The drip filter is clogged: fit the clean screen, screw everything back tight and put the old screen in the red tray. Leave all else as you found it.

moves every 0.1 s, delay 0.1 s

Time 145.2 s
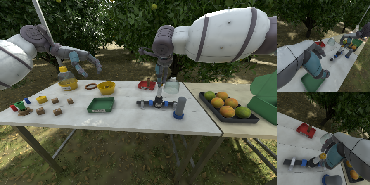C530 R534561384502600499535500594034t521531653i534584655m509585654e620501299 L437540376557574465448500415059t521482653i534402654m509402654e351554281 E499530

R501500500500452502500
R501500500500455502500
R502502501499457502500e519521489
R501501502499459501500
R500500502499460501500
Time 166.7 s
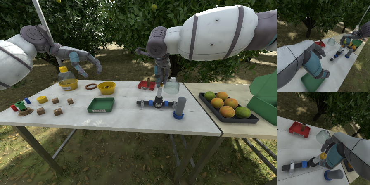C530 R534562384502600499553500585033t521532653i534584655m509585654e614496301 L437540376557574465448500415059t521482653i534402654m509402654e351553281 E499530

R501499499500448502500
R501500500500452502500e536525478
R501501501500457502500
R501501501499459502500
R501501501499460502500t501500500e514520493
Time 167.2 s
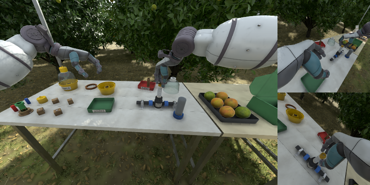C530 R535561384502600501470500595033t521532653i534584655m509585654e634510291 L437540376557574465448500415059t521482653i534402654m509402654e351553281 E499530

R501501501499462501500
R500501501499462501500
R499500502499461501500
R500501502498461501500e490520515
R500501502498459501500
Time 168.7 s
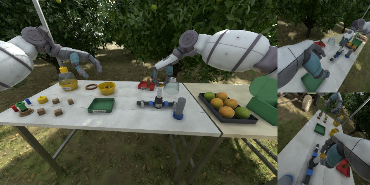C530 R535563385501600500404501529020t521537653i534577654m509577654e631526299 L437541376558574465448500415059t521482653i534402654m509402654e351554281 E499530

R500499499501541501500
R499499499501540501500t502514496m500493497
R500499499501539501500e503478490
R500500499501539501500t502515496e498488498
R499500499501540500500e495505507
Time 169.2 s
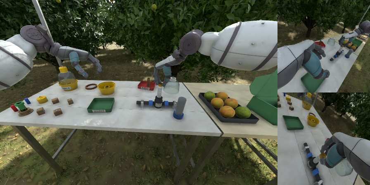C530 R535562384500600500447500585019t521539652i535577655m509577654e637515290 L437540376557574465448500415059t521482653i534402654m509402654e351554281 E499530

R499499499501542500500e489512515
R499499500500546500500
R498499500500550500500
R498499500501553499500e463481526
R498499500501554499500
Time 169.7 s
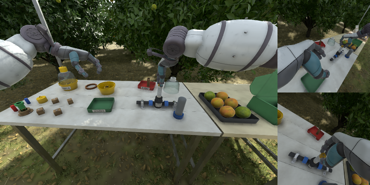C530 R535562384499600499524501597019t520539653i535577655m509577654e630515297 L437540376557574465448500415059t521482653i534402654m509402654e351553281 E499530

R498499500500556499500e450483530
R498500500499556499500e445471525
R498500500499556498500e440457518
R499499501500556498500e439454512
R499499501500556499500t504515496m499493498e441461509
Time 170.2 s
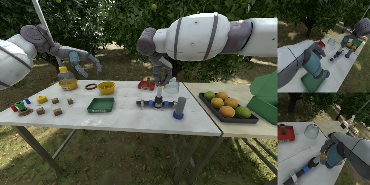C530 R534562384499600500594501533019t520539653i535577655m509577653e605502309 L437540376557574465448500415059t521482653i534402654m509402654e351553281 E499530

R499500501499556499500e444471508
R500499501499546499500e457485508
R500499501500525499500
R500499500500508500500
R500499500
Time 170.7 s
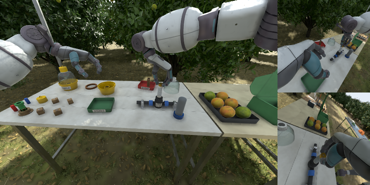C530 R534562384500600501593500463018t521539653i534577655m508577654e584490313 L437540376557574465448500415059t521482653i534402654m509402654e352553281 E499530

Rt503513496m500495498
R500499500500501500500t501507498i499496499m500497499
R500500500500503500500t500501500i500499500m500499500e495496500
Rt500499500i500501500m500501500e494494499
R500499500500500500500
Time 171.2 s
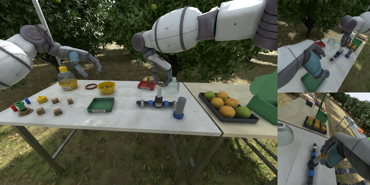C530 R534562384500600500592500460021t521537653i535578655m508577654e583489313 L437540376557574465448500415059t521482653i534402654m509402654e351553281 E499530

R500500500500488500500t501500500i500501500m500501500
R501500500500467500500t500499500i500501500m500501500e517490490
R501500499500451500500t500496500i500505500m500505500
R501499498500445500500t500494500i499506500m500507500e538488479
R501500498500444500500e548500479
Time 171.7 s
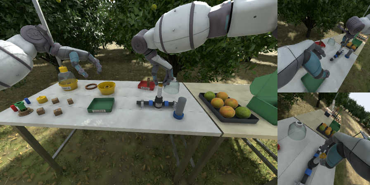C530 R534562384500600500600500509028t521534653i535582655m508582654e589486309 L437540376558574465448500415059t521482653i534402654m509402654e352553281 E499530

R501500499500444500500t501498500m500502500e559522483
R501501499500445500500e568546487
R502501500501445501500e567554485
R503500500501446501500i500499499
R502500500500447501500
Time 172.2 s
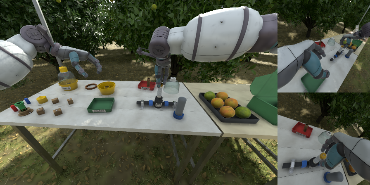C530 R534562383501600499546500589034t522531653i534585655m508585654e617498301 L437540376557574465448500415059t521482653i534402654m509402654e351553281 E499530

R501500500500450501500
R501500500500454502500e531522480
R501501501500457502500
R501500501500459502500
R501501501499460501500
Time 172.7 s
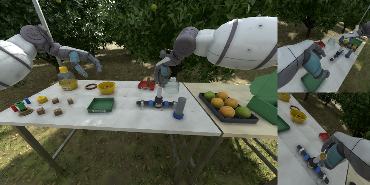C530 R535562384501600500464500593034t522531653i534584654m508585654e635511291 L437540376557574465448500415059t521482653i534402654m509402654e351553281 E499530

R501501501499460501500e504519502
R500501502499460501500
R500500502499461501500
R500501501499460501500e487518518
R500501501499457500500
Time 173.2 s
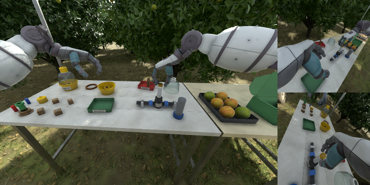C530 R535562384501600501412500547034t522531653i534584654m508585654e636522293 L437541376557574465448500415059t521482653i534402654m509402654e351554281 E499530

R499500502498454500500i500501500m501500500
R498500501498463500500t500503500i500498500m501497500e473509524
R499501501498479500500t500507500i500494500m500493500
Rt500509500i500491500m500490500
R500500499499501500500t500502500i499500500m500499500
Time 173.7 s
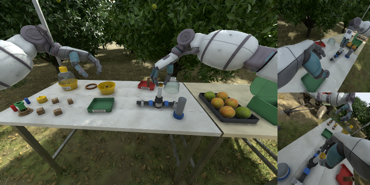C530 R535562384500600500400500491025t522535653i534581654m509581654e626527303 L437541376557574465448500415059t521482653i534402654m509402654e352553281 E499530

R500500499500515500500t501508498i499498499m500498498
R500500499500533500500t502515495i499495498m499495497e524492479
R501499498500544500500t502520494i499491498m499492497
R500499498501544501500t502519494i499490497e524481474
R499499498501541501500t503519494i498488497m500492497
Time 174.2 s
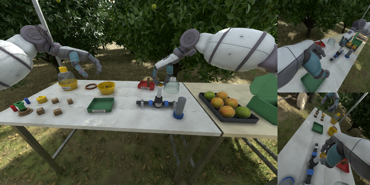C530 R535562384501600499407501537019t520540652i534580654m508577653e632524297 L437540376557574465448500415059t521482653i534402654m509402654e351553281 E499530

R499499499501540501500t504520494
R499499499501539501500
R499499499501539500500
R498499499501540500500e496493502
R498499499501541500500e491509512
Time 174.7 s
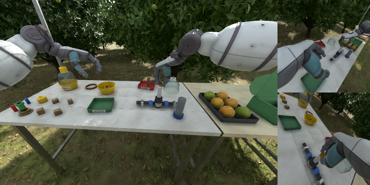C530 R535562384500600499453501588018t520539652i533579654m509576653e637515290 L437540376557574465448500415059t521482653i534402654m509402654e351553281 E499530

R498499499501543500500
R498499500501547500500
R498499500501551499500
R498499500501554499500e458483529
R498499501500556499500
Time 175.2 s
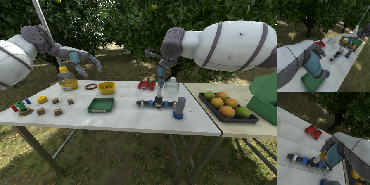C530 R535562384499600500533501594018t519540652i533579654m509577653e628514298 L437540376557574465448500415059t521482653i534402654m509402654e351554281 E499530

R498499501500557499500e447479529
R498499501500557499500t508520494e442461521
R499499500500556498500e439451514
R500499500499557498500t511520494m499490497e437453510
R500499500499557499500e441462507
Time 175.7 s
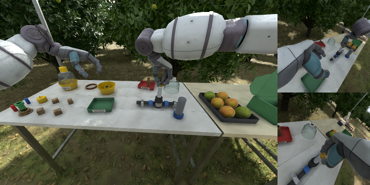C530 R534562384499600500597501524017t515540652i534578654m509577653e603500310 L437540376557574465448500415059t521482653i534402654m509402654e352553281 E499530

R500498502500554499500e449476507
R500498503500537499500t515519494i498487496m500496498e467489505
hold
hold
R502499502500501500500
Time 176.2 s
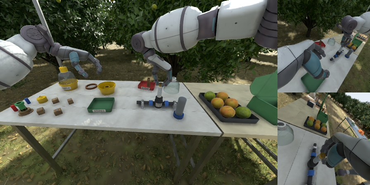C530 R534562383500600500593500463014t515542651i535579655m508574652e583489313 L437540376557574465448500415059t521482653i534402654m509402654e352553281 E499530

Rt516518494i497486495
Rt513515496i497489496m500497499
R502499503500502500500t505505499i499496499m500499500
R502499502500503500500t499500500i500501500m500501500
R502499502500501500500t500499500
R501499502500499500500i500501500m500501500
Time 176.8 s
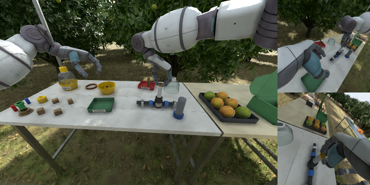C530 R534562384500600500592500461016t514540652i535579655m508574653e582489313 L437540376557574465448500415059t521482653i534402654m509402654e352553281 E499530

R501498502500497500500t502500500i500501500m500501500
R501496501500496500500t502498500i500503500m500503500
R502486500501496500500t504493500i500506500m500508500
R503475498502495500500t506497501i500501500m501504501
R512474490507484499500t505495501i499502500m501505501e525477479
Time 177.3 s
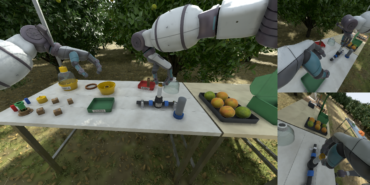C530 R534559384500600500594500465024t515537652i535583655m508579653e583487312 L437540376557574465448500415059t521482653i534402654m509402654e351553281 E499530

R524482482514471497500t503494501i499505500m501506501e550474465
R532489477517465498500t502491501i499509500m500509501e569481456
R533493476517465501500t501489500i500510500m500511500e577494452
R531496479516466503500t501489500i500511500m500511500e578503448
R527499481514469504500t500488500i500511500m500511500e575515449
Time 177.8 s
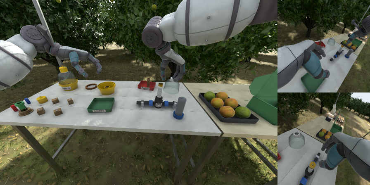C530 R545550377497597522599500512046t521526653i534592655m509591654e609479295 L437540376558574465448500415059t521482653i534402654m509402654e351553281 E499530

R525501482512472505500t500488500i500511500m500511500e572530452
R525502484511474506500i500506500m500508500e571542452
R526505484510475508500i500503500
R526507485509475509500
R526510485508476509500
